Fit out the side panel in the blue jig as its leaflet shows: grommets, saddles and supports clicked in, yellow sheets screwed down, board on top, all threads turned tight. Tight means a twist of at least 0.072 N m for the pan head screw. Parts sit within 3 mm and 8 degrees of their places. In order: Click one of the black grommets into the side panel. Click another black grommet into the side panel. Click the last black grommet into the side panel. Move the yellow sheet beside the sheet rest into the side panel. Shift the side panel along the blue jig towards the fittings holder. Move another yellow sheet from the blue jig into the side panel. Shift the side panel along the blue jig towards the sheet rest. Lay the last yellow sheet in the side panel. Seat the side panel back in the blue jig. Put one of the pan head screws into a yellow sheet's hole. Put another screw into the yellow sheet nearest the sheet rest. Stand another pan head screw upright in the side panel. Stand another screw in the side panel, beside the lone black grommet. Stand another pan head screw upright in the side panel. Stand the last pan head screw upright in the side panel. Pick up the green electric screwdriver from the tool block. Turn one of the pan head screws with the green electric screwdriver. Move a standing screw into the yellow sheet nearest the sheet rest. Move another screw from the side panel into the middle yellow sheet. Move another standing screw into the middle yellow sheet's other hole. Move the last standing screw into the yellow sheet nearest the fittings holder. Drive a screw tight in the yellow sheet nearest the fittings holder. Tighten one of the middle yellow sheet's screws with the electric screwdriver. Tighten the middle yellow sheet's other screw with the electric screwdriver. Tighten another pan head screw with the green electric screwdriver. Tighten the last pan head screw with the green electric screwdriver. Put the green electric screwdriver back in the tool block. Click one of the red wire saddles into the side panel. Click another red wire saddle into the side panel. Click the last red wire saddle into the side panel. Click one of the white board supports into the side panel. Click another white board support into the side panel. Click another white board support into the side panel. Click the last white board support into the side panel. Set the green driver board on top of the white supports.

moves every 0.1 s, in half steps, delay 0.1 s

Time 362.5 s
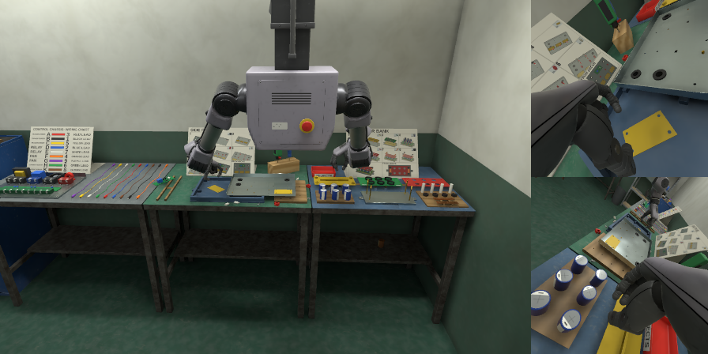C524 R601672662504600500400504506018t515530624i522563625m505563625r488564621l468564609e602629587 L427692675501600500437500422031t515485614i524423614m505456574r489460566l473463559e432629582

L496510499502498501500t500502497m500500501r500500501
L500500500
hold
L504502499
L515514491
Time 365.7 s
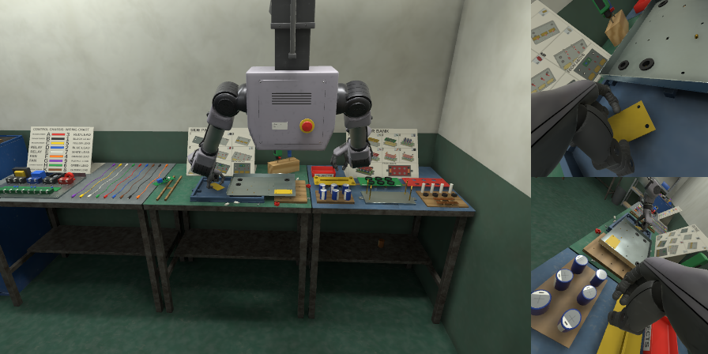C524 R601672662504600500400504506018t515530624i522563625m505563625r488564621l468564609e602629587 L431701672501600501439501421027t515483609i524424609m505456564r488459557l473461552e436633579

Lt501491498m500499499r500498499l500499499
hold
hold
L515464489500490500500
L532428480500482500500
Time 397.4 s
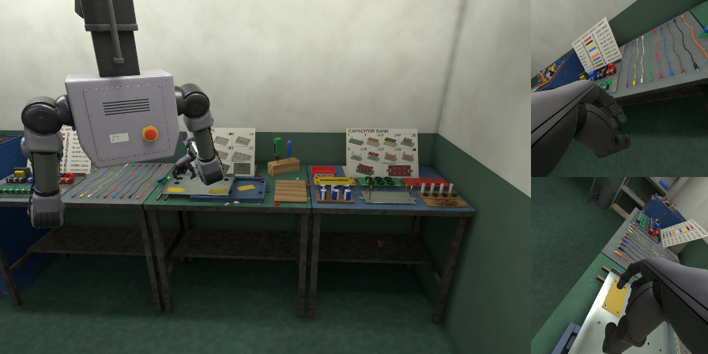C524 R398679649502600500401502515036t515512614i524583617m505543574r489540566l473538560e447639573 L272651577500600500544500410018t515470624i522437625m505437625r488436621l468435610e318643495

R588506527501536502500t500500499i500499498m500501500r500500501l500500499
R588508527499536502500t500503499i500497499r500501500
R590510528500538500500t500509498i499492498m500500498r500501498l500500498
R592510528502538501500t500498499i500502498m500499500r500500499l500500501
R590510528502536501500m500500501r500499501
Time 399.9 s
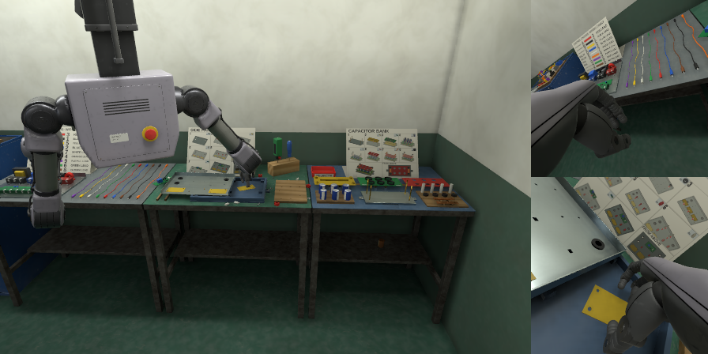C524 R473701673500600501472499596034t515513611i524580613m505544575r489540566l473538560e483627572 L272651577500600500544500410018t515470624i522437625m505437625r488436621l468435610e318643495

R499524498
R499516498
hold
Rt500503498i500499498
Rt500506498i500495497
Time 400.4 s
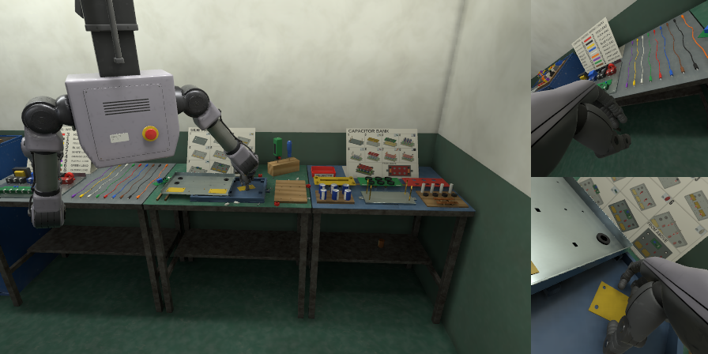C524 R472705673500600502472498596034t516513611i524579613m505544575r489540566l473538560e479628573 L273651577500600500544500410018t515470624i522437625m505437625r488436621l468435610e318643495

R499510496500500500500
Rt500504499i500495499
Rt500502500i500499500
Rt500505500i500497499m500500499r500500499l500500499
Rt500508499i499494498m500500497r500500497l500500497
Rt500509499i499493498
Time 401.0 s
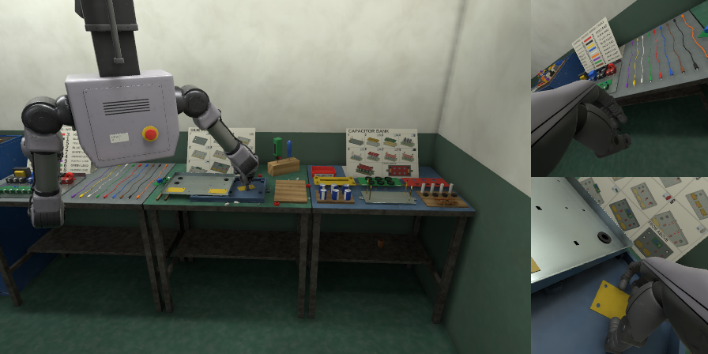C524 R472706673500600502472498596028t515517608i524576610m505544574r489540566l473538559e479629573 L272651577500600500544500410018t515470624i522437625m505437625r488436621l468435610e318643495

Rt501509499m500500497r500500497l500500497
Rm500500497r500500497l500500498
Rm500500497l500500498
Rm500500497r500500497l500500498
hold
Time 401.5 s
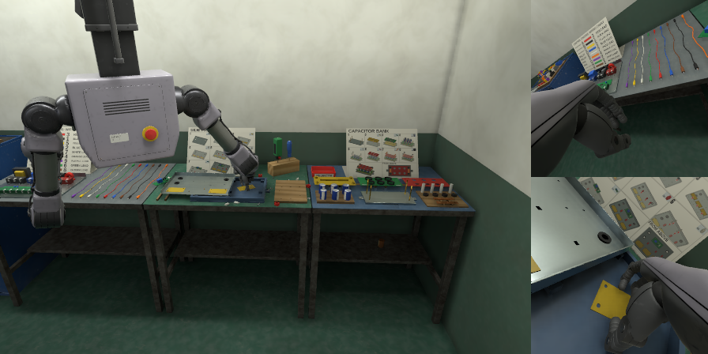C524 R472706672500600502472498596028t515517608i524576610m505544568r489540561l473538555e479629573 L272651577500600500544500410018t515470624i522437625m505437625r488436621l468435610e318643495

R501504498m500500497r500501497l500501498
R500496500
R500484500m500500497r500501498l500501498
R499466502
R500458500m500501498r500501499l500501499
R500472500
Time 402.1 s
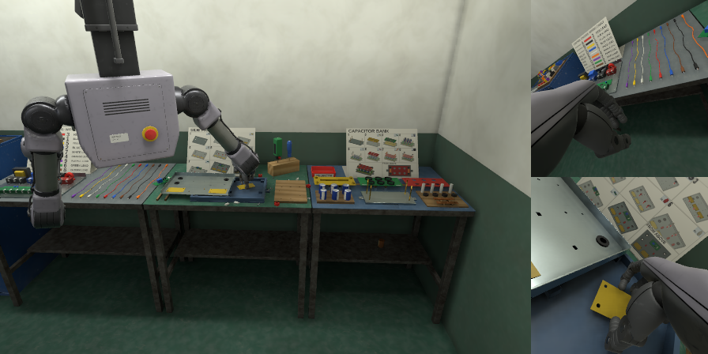C524 R472702673500600502472498596028t515518609i524576610m505544564r488541557l473539552e481628572 L272651577500600500544500410018t515470624i522437625m505437625r488436621l468435610e318643495

hold
R498498499m500500499r500501499l500501499
hold
hold
hold
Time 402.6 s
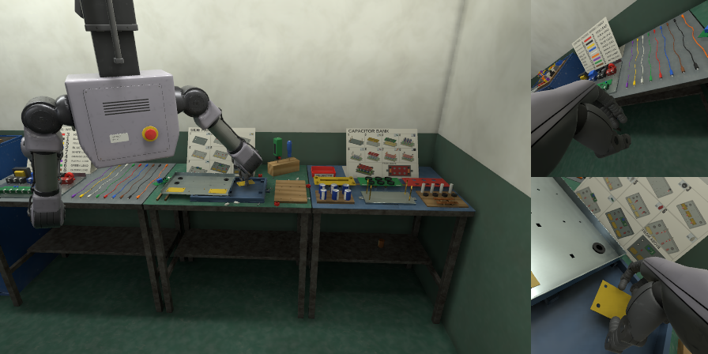C524 R472699672500600502472498596028t515518609i524576610m505545563r488543556l472540551e484626571 L272651577500600500544500410018t515470624i522437625m505437625r488436621l468435610e318643495

hold
R502500501
hold
R501500502
hold
R500500500
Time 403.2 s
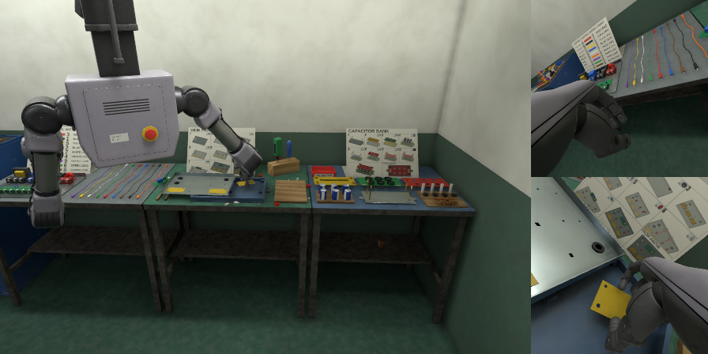C524 R472699673500600502472498596028t515518609i524576610m505545563r488543556l472540551e484626572 L272651577500600500544500410018t515470624i522437625m505437625r488436621l468435610e318643495

hold
R487482495500502500500
R464448488500506500500
R444432483500512500500
R431438480500514500500
R417448476499516502500
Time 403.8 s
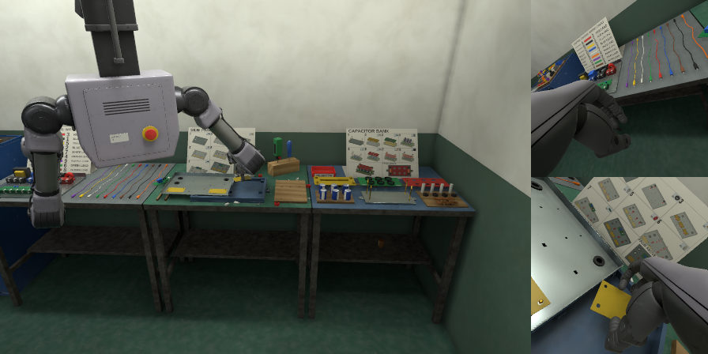C524 R465689671500600502477498597028t515518609i524576610m505545563r488543556l472540551e487626568 L272651577500600500544500410018t515470624i522437625m505437625r488436621l468435610e318643495

R412456475499518502500
R412468475498518501500
R408476474498518499500
R408488474500518500500
R406500473499518502500
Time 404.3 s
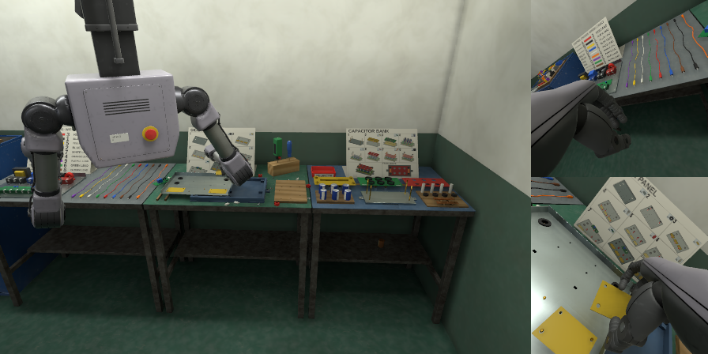C524 R441678663499600502494498600028t515518609i524576610m505545563r488543556l472540551e471636562 L272651577500600500544500410018t515470624i522437625m505437625r488436621l468435610e318643495

R404512473499518502500
R406524473500518500500
R415540476498516499500
R424556476498516499500
R441560482500512500500
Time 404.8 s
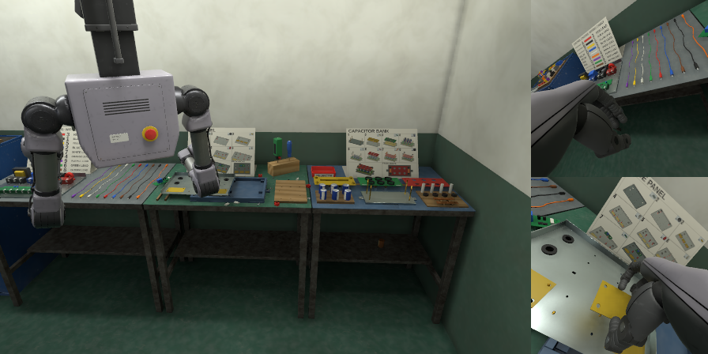C524 R416683656499600501511499599028t515518609i524576610m505545563r488543556l472540551e439645554 L272651577500600500544500410018t515470624i522437625m505437625r488436621l468435610e318643495

R464558488502506501500
R483544495
R496520499500502500500
hold
R500500500
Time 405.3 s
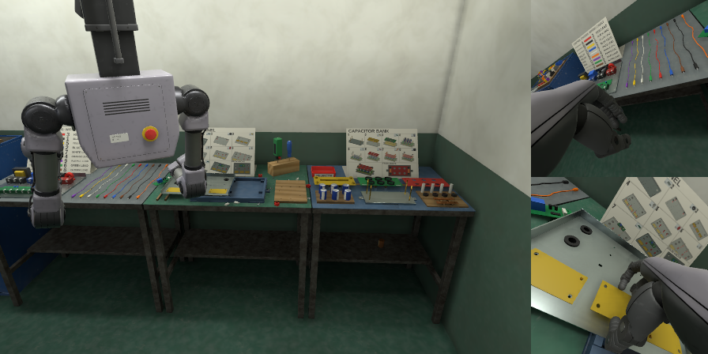C524 R407695653499600502517498598028t515518609i524576610m505545563r488543556l472540551e429644551 L272651577500600500544500410018t515470624i522437625m505437625r488436621l468435610e318643495

hold
R500506500
R501516502502500501500
R501520502
R499516502t503508498i499492498
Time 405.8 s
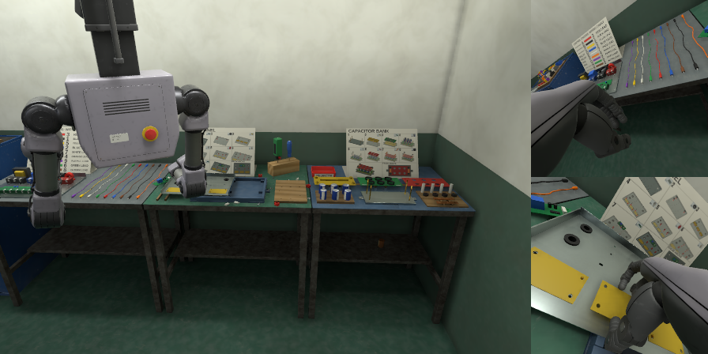C524 R407697654499600502518498598028t515518609i524576610m505545563r488543556l472540551e429644551 L272651577500600500544500410018t515470624i522437625m505437625r488436621l468435610e318643495

R499512502
R499512502
R500508500
R500506500
Rt501505499i500496499
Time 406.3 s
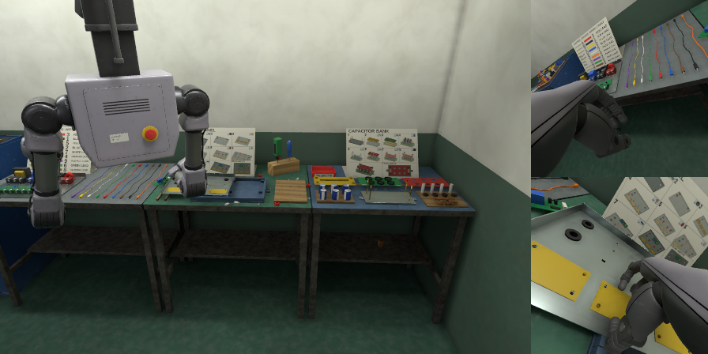C524 R407700654499600503518498598029t516517608i524576610m505545563r488543556l472540551e429644552 L272651577500600500544500410018t515470624i522437625m505437625r488436621l468435610e318643495

Rt500501500i500500501
Rt500499500i500501500
hold
Rt500498500i500502500
Ri500503501
Rt500496502i500504503
hold
R501498496t500496502i500503503
R501486496
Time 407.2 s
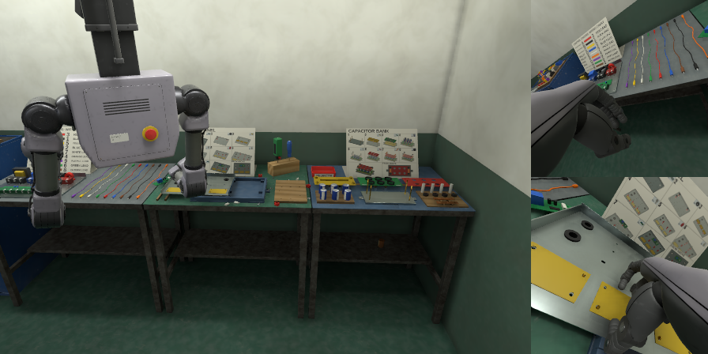C524 R407700655498600503518497598032t515514609i524578611m505545563r488543556l472540551e429644552 L272651577500600500544500410018t515470624i522437625m505437625r488436621l468435610e318643495

R501472498i500503502
R500464500t500501500i500500499m500499504r500499503l500499503
R500472500i500499498m500498507r500498506l501498505
Rt500502500i500498498m500498508r500497507l501498506
Rm500500506r500499506l500499505
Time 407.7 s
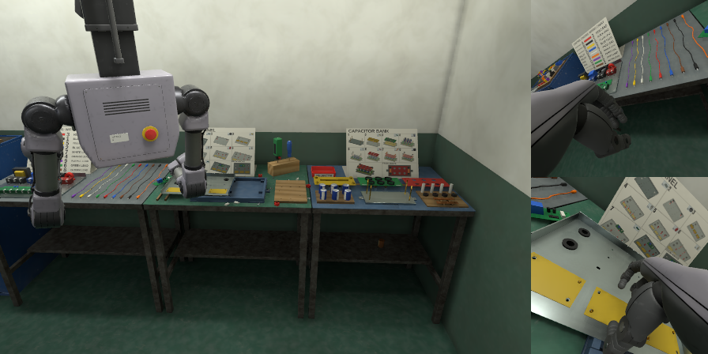C524 R407694654498600503518498598035t515512610i524580613m505544565r488542557l472540552e429644551 L272651577500600500544500410018t515470624i522437625m505437625r488436621l468435610e318643495

Rm500501504r500499504l500499504
Rm500501503r500500503
Rt500500501i500501502l500500501
Rt500496507i500507509m500501513r500499505l500500501
Rt500487513i501516513m500511533r500502526l501497514
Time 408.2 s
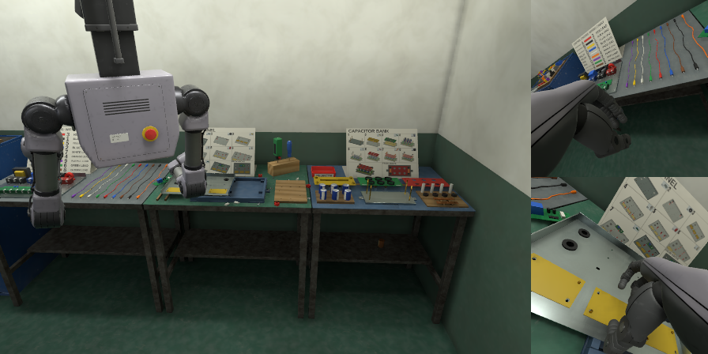C524 R407693654499600502518498598033t515514610i524579611m505544573r489540566l473537559e429644551 L272651577500600500544500410018t515470624i522437625m505437625r488436621l468435610e318643495

Rt500478511i502521510m500541547r498529551l499510539
Rt500480506i501516504m500554538r496557549l492543547
Rm500544517r495557527l487564528
Rt500495499i500503499m500527502r497533506l490549506
Rr499516498l495525494
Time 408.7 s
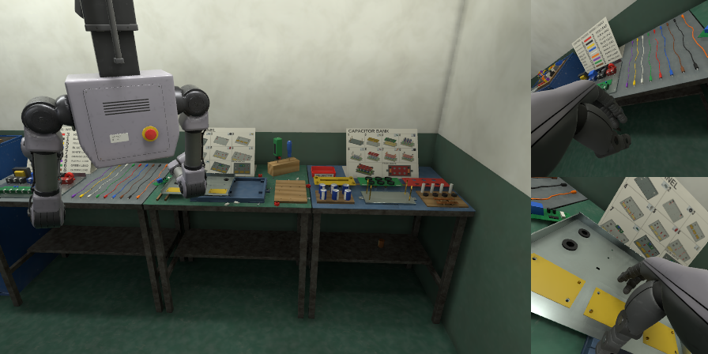C524 R407693654499600502518498598095t515489623i526604625m505594627r486588623l466576610e429644551 L272651577500600500544500410018t515470624i522437625m505437625r488436621l468435610e318643495

Rm500507499r499509499l498509496
hold
Rm500501500
hold
R500496500t500503501i500496501m500496500r500497500l500498501
R500464500
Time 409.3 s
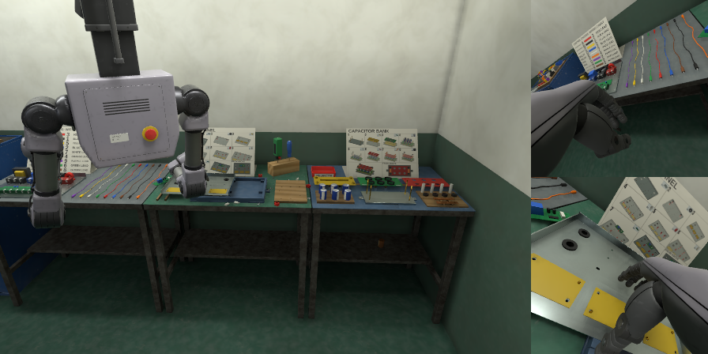C524 R407693654499600502518498598096t515488623i526606624m505607625r484606622l460601604e429644551 L272651577500600500544500410018t515470624i522437625m505437625r488436621l468435610e318643495

R500434500t500503501
R500448500
R500480500
hold
hold
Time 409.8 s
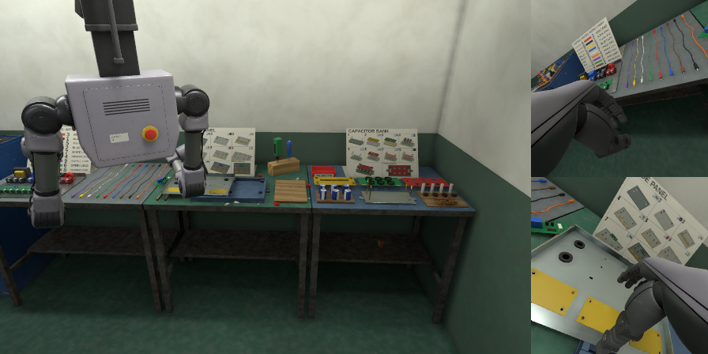C524 R407683654499600503518498598096t515491624i526602625m505603625r484603622l461598605e428644551 L272651577500600500544500410018t515470624i522437625m505437625r488436621l468435610e318643495

hold
B503497493
B507490481
B511483467
B515477454
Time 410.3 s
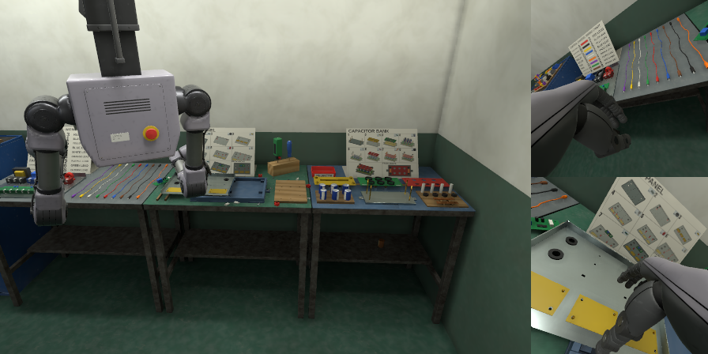C524 R414683656499600502521498598096t515491624i526602625m505603625r484603622l461598605e430644552 L276651584500600500541500409018t515470624i522437625m505437625r488436621l468435610e318643499

B519472442
B521468435
R501498502 B523465431
B523464429
B522465430
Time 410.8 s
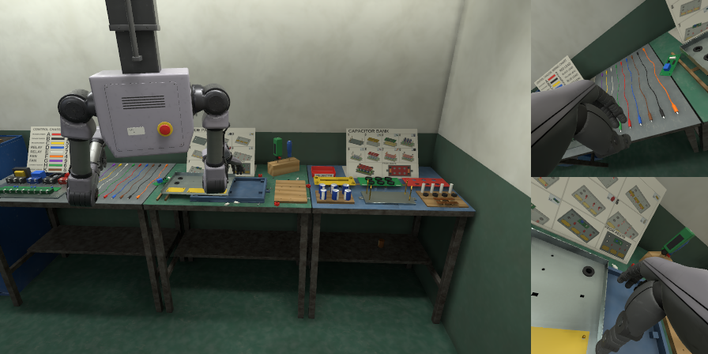C524 R454683664499600503541498591096t515491624i526602625m505603625r484603622l461598605e449644559 L305651623500600500521500402018t515470624i522437625m505437625r488436621l468435610e329643532

B521467434
B518472443
B516476451
B512482464
B507489478
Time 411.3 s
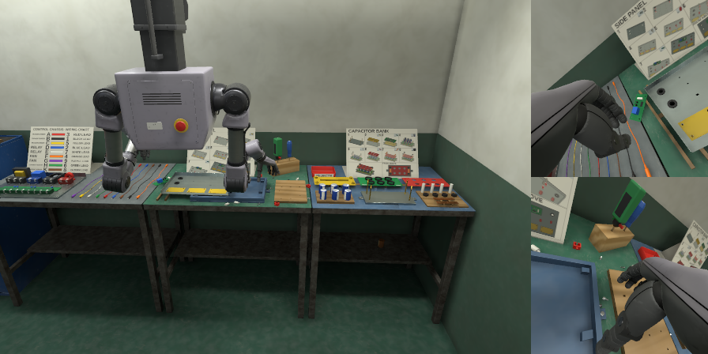C524 R503683661500600503563498578096t515491624i526602625m505603625r484603622l461598605e471644561 L348651658500600500496500400018t515470624i522437625m505437625r488436621l468435610e347643563

hold
hold
hold
hold
hold
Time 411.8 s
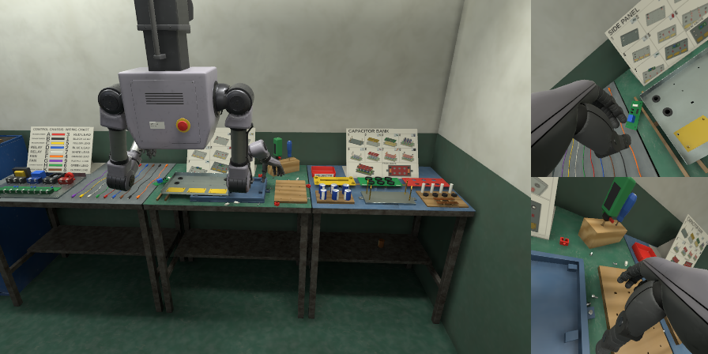C524 R507683660500600503565498576096t515491624i526602625m505603625r484603622l461598605e474644561 L352651661500600500494500400018t515470624i522437625m505437625r488436621l468435610e351643567

hold
R498500499500498500500t500501500r500501500l500499500 L500502500500502500500t500501500i500499500r500499500
R487500503500484500500t500504500i499495500m500496500r500497500l501496502 L505510505500516500500m500499500l500499500
R474500506500470500500t500508500i499491500m500492500r501494500l501494502 L508518510499530502500i500499500
R467500506500464500500t500510500i499489500m500490500r501491500l501494502 L509520513499534502500
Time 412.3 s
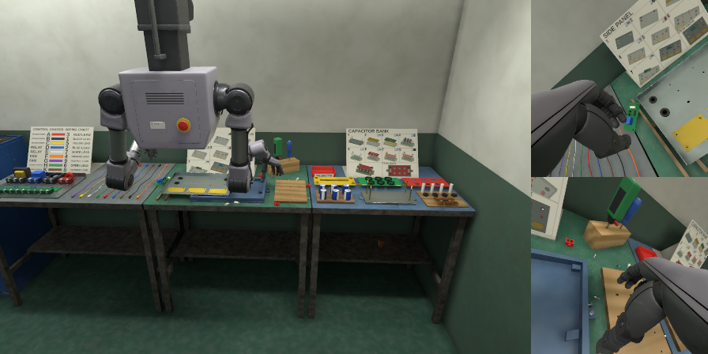C524 R506683660500600503560498580093t515493624i525600625m505602625r484603622l462595607e474644560 L353652661500600500488500401019t515470624i522436625m505436625r488436621l468435610e349643567

R469498508500462500500t500510500i499490500m500489500r501490500l502492502 L511522515500536500500
R471498507500464500500t500510500i499490500m500489500r501489500l502491501 L509522515500536500500
R469498506500462500500t500511500i499490500m500489500r501489500l502490501 L509522513500536500500
R467500506500462500500t500511500i499489500m500489500r501490500l502490500 L509522513499536502500
R469500506500464500500t500511500i499489500m500489500r501490500l502490500 L511524513499536502500
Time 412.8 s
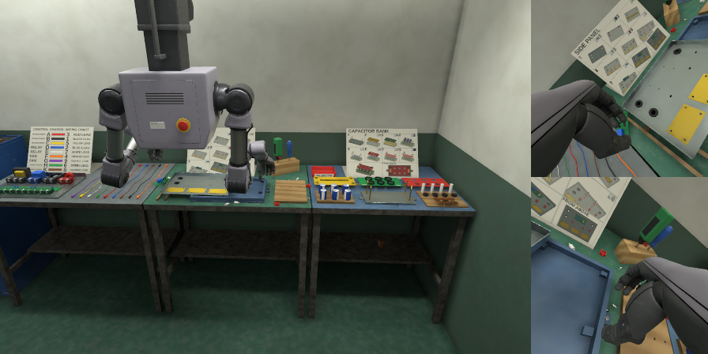C524 R497683662500600502525498597057t515511624i524581625m505583625r486585622l465580610e473644559 L356659665498600499453499412020t515471624i522436625m505436625r488436621l468434610e344640570

R469498508500464500500t500510500i499489500m500489500r501490499l502490500 L511522513498536499500
R469498508500462500500t500510500i499489500m500489500r501489499l502490500 L509522513498536499500
R469498506500464500500t500510500i500495500m500493500r501489500l501496500 L509522515500534500500
R472498505500464500500t500505500i500495500m500495500r500495500l501497500 L511522513499534502500
R469500506498462499500t500503500m500496500r500496500 L511522513499536502500
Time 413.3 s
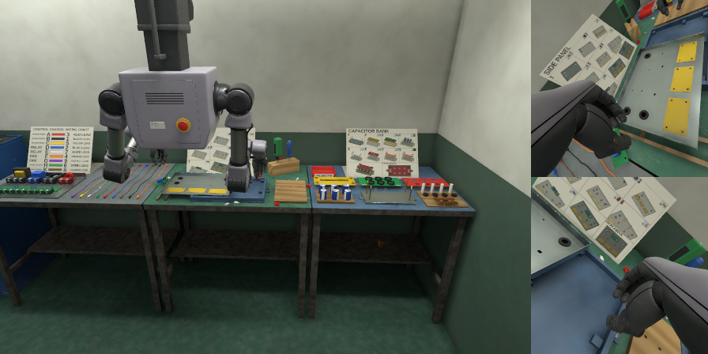C524 R488682664500600502490498600026t515526625i522567625m505567625r487568622l468567610e473644561 L359665669497600499426497433020t515471624i522436625m505436625r488436621l468434610e343639577

R469500506498462499500i500498500m500499500r500497500 L511522513500536500500
R469498508499464502500t500506498i500497499m500498499 L509522513500536500500
R469498506499464502500t500502500i500499500m500499500 L509522513499536502500
R469498506500464500500t500503500i500498500 L511522513499536502500
R469500506500464500500t500505499i500497499m500498500 L511522513499534502500
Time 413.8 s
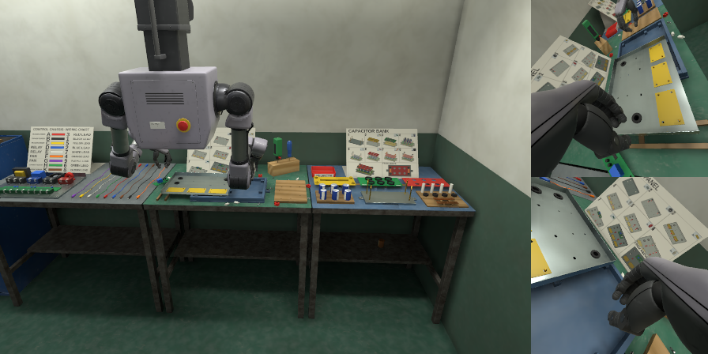C524 R479682666500600502456499590019t515530624i522563625m505564625r488565622l468566610e474643567 L362671673496600500407496463020t515471624i522436625m505436625r488436621l468434610e346636587

R469500506498464499500t500499500i500501500m500499500 L509522513499534502500
R469498506498462499500m500501500 L509522513498536501500
R469498508500462500500 L509522515498536501500
R469500508500462500500m500501500 L509524513499534502500
R469498506498462499500 L508530508499526502500
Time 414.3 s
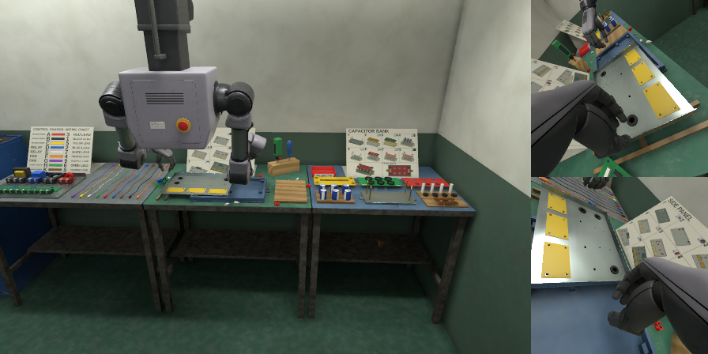C524 R471682668501600501427500568020t515530624i522564625m505564625r488565622l468566610e474641574 L364678676494600501400494496020t515471624i522436625m505436625r488436621l468434610e353632599

R469498506498464501500 L505534505499516502500
R467500506499464502500 L501522502
R467500506500464500500
R467498506500464500500 L498500499500500500500
R469498506498464499500 L500500500
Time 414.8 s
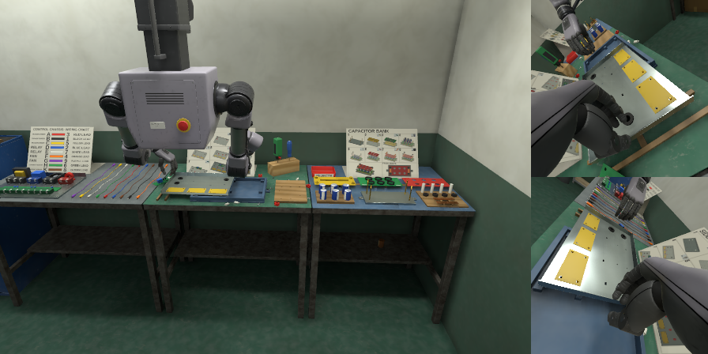C524 R462682670501600501408500539020t515529624i522564625m505564625r488565622l468566610e471637584 L365683677494600501400494507020t515471624i522436625m505436625r488436621l468434610e356629604

R469500506498462499500
R469502506500464500500
R478512505500474500500
R487524503500484500500
R494518500500492500500
